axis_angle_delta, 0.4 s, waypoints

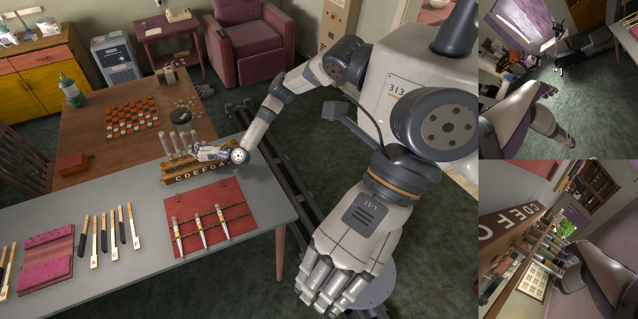R 359 -687 960, -14 -99 -1, 99 -14 -1, 23, tips 15 27 124, 24 65 125, 6 65 125, -10 43 56, -22 42 51. L 572 88 1416, 0 0 -100, -100 0 0, 96, tips 15 12 123, 21 -106 124, 4 -106 125, -13 -107 122, -28 -104 102. Base. Camera 748 147 1816, -40 -55 -74, -74 67 -10

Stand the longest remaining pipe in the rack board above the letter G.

right position: 0.2 1.7 0.0; rotation: 0.94 -0.34 0.00 0.5; gripper: 2.5; thumb: 0.0 0.0 0.0; index: 0.0 0.1 0.0; middle: 0.0 0.1 0.0; ring: 0.0 -0.2 0.5; little: 0.1 -0.2 0.7
